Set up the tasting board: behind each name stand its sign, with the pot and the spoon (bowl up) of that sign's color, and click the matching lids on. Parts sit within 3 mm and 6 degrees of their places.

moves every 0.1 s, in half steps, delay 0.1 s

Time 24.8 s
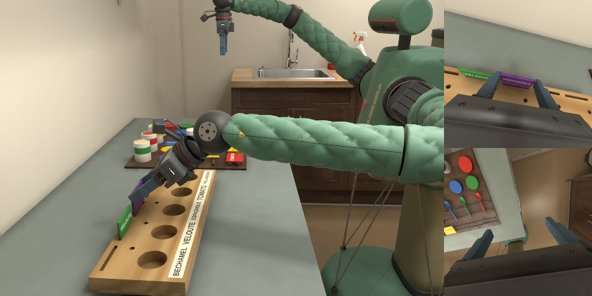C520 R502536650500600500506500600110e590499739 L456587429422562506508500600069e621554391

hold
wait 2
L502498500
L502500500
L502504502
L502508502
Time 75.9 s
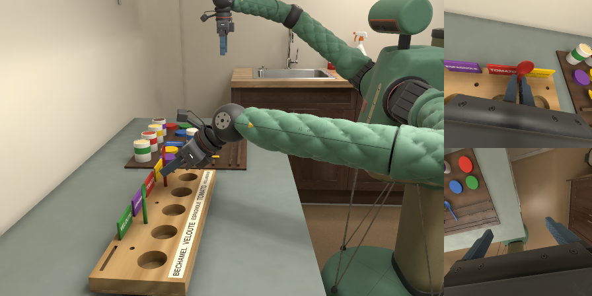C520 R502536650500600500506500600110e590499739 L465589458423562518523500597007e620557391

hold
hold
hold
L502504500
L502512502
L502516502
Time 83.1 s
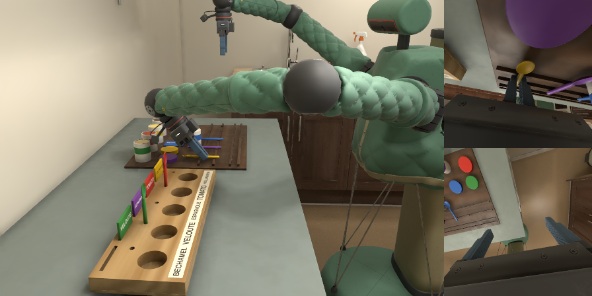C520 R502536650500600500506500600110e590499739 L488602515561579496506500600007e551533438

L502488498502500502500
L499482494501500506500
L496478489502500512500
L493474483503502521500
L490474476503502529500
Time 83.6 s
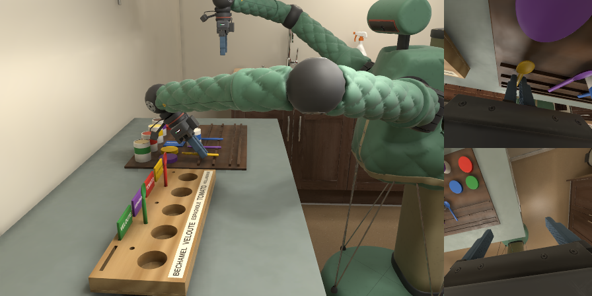C520 R502536650500600500506500600110e590499739 L487598513556583497507499600007e555531434

L486478473505502533500e529492472
L484478471506504535500e533492469
L484476473506504537500
L484474473504502537500
L484474473504502535500
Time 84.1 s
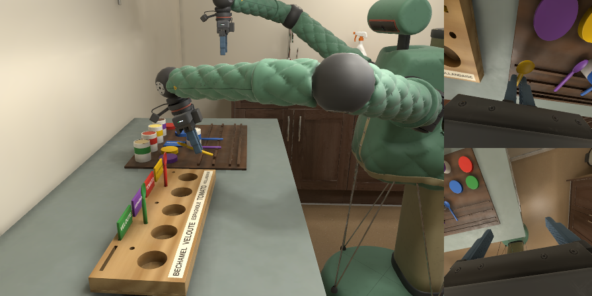C520 R502536650500600500506500600110e590499739 L483593507530596500510497599007e564529426

L484472473506504535500
L484474475506504535500
L484474473504502537500e540508468
L484470473504502537500e539508470
L486468475506504537500e539514470
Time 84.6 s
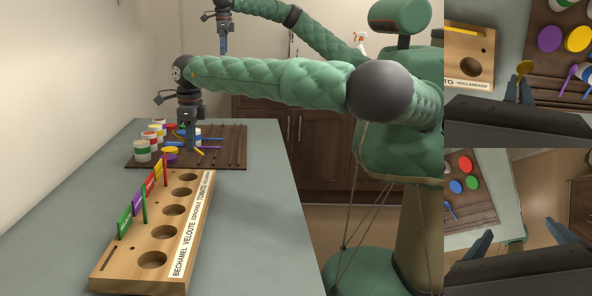C520 R502536650500600500506500600110e590499739 L478586498493600504514497599007e580531412

L486472475506504537500e539518470
L484474475504502537500
L484480473504502535500
L484490473506504535500
L484500473506504537500
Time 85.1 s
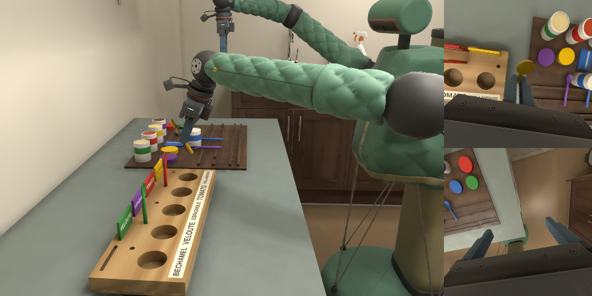C520 R502536650500600500506500600110e590499739 L473580491460591510518497598007e593538403

L484504473504502537500
L486508473504502537500
L486512473506502535500
L488512476505504531500
L491512478503504529500
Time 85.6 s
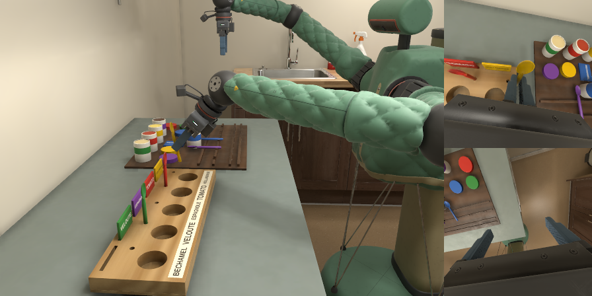C520 R502536650500600500506500600110e590499739 L469583483435574515521499598007e604547397

L494510487503502521500
L497508491502500512500
L500504498501500506500
L502504500
hold
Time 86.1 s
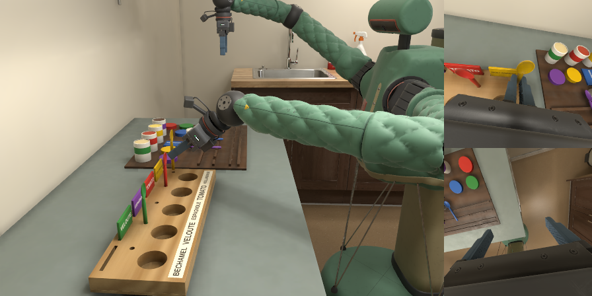C520 R502536650500600500506500600110e590499739 L467586480423562518523500597007e610553394

hold
hold
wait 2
L501494504
hold
hold
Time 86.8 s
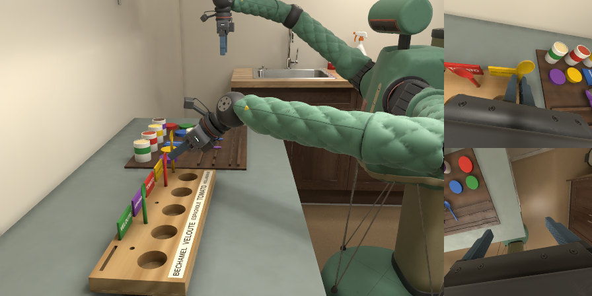C520 R502536650500600500506500600110e590499739 L467587480423562518523500597007e610553394

hold
L504500501
L504502501
L502504502e489492504
L502504502
L502504502
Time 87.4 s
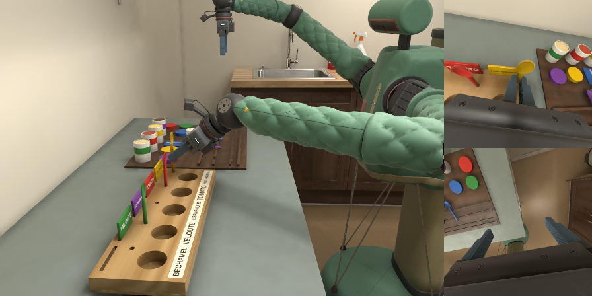C520 R502536650500600500506500600110e590499739 L467588480423562518523500597007e610553394

L502504502
hold
hold
hold
hold
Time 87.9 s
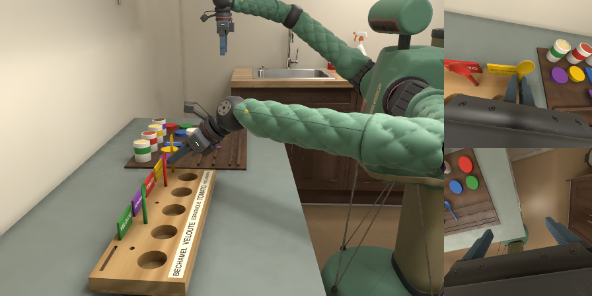C520 R502536650500600500506500600110e590499739 L467589480423562518523500597007e610553394

hold
hold
hold
L504504503
L504512503
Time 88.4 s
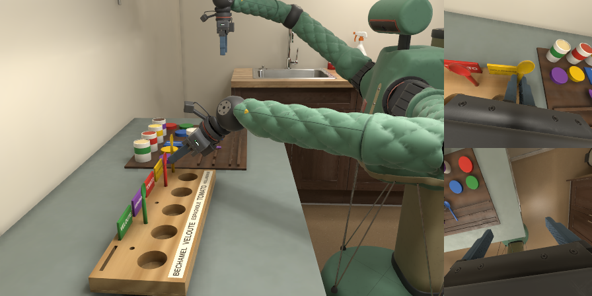C520 R502536650500600500506500600110e590499739 L467589480423562518523500597007e610553394

L502516500
L502516500
L502512502
L504504503500500500517
hold
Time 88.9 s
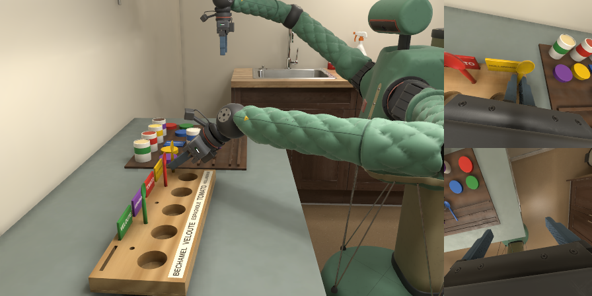C520 R502536650500600500506500600110e590499739 L467594480423562518523500597007e610554394

hold
L502496500
L502496500
L506492501
L514486500
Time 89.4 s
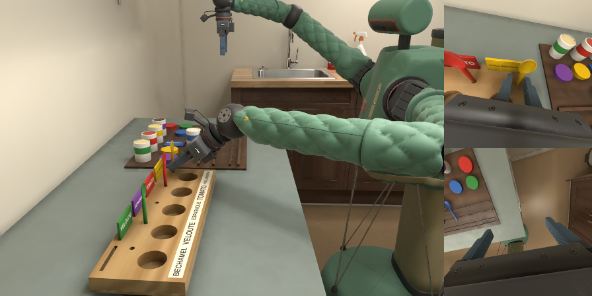C520 R502536650500600500506500600110e590499739 L467594480423562518523500597024e610554394

L529476499
L540468500499498496500
L549458510498498489500
L551454522498498486540
L534458542497496481540e465462515
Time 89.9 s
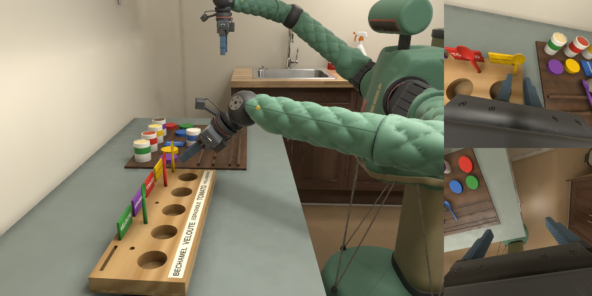C520 R502536650500600500506500600110e590499739 L476586481426566517522500598024e615554392

L510468562496496475540e428444529
L483474580496496473536
L468484588496496473500
L458486595496496473500
L458486595496496475500e379434582
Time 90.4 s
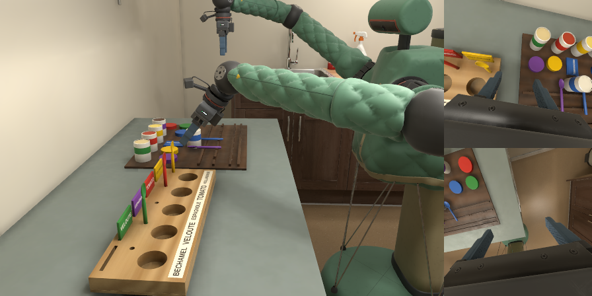C520 R501536650500600500506500600110e590499739 L472580502445583511517498599065e590538405

L459486593496494475500e384438589
L458484595496494475500e387446597
L456488594496496475500e390458602
L454492594496496475500e396466607
L454500594496496475500e399474613
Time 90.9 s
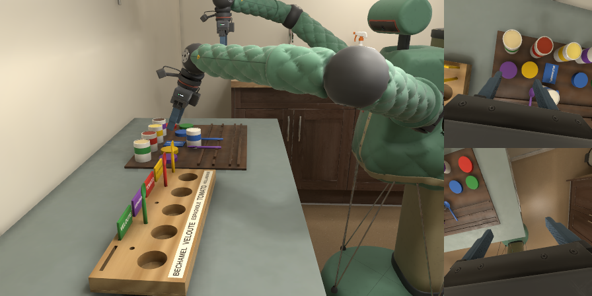C520 R502536650500600500506500600110e590499739 L461578525464593506512498599065e568526424

L455506592496496475500e404486616
L453512590496496475500e408498619
L454516586498496475500e411508621
L454520584498496477500e417516622
L457520576497496479500e428520618
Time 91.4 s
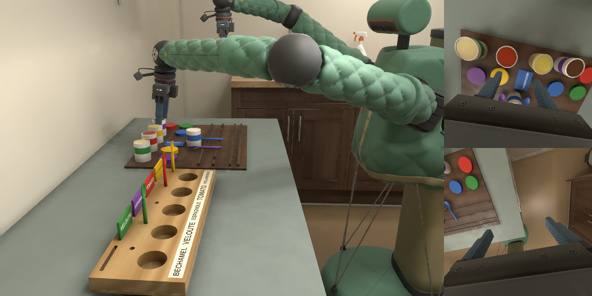C520 R502536650500600500506500600110e590499739 L448581550488599502508499600065e544521453

L468518560497496483500
L479512541498498489500
L491508519501498496500
L499504504500500498500
L501500496500500500500
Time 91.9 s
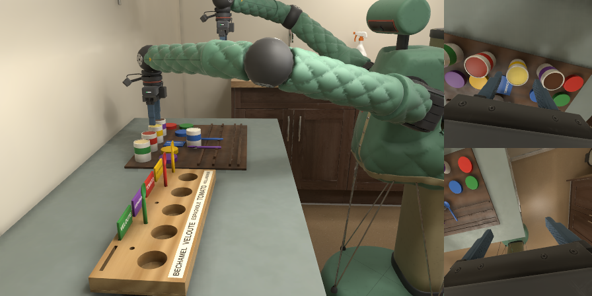C520 R502536650500600500506500600110e590499739 L441586562500600500505500600065e533524473

hold
hold
hold
L502498498
hold
L503498494
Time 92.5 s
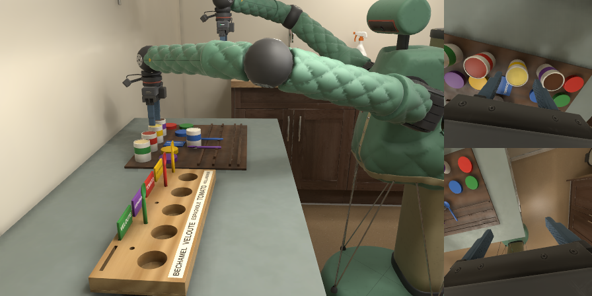C520 R502536650500600500506500600110e590499739 L441586562500600500506500600065e533524474

L503498492
hold
hold
hold
L502510498
L502522498
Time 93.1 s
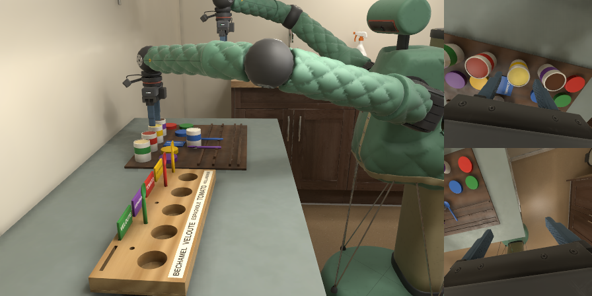C520 R502536650500600500506500600110e590499739 L441586562500600500506500600065e533524473

L502528498
L502526498
L502520498
L502514498e489512516
L502506498
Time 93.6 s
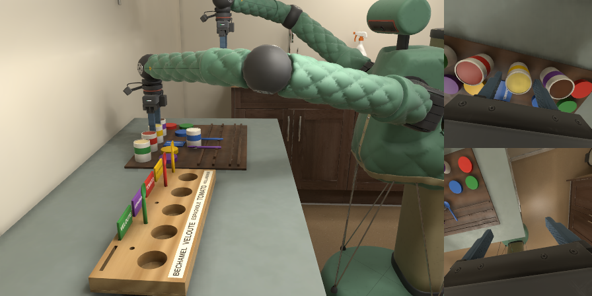C520 R502536650500600500506500600110e590499739 L441594562500600500506500600065e532528473

L502500498
hold
L502498498500500500480
hold
hold
